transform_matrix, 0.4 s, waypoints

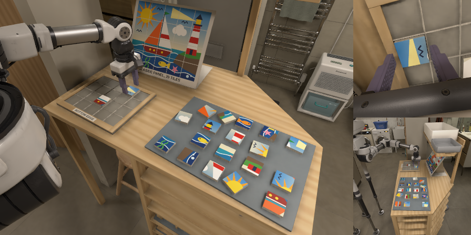R 736 240 38, 1 -1 -100, -100 5 -1, 54. Base. Camera 222 -266 539, 62 36 -69, 50 -87 -1
matrix: -0.051 -0.999 0.008 0.736 -0.999 0.051 -0.005 0.240 0.005 -0.008 -1.000 0.038; gripper: 0.054
base: 0.000 0.000 0.000

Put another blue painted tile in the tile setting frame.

matrix: -0.446 -0.895 0.006 0.727 -0.895 0.446 -0.009 0.166 0.005 -0.009 -1.000 0.059
